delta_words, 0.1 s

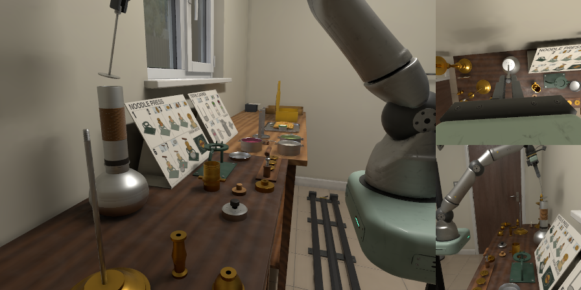R -221 -150 648, -32 95 6, 29 4 96, 12. Base. Camera 350, 0 26 97, 100 -1 0

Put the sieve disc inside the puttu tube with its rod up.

R down 7 near 1 close 12
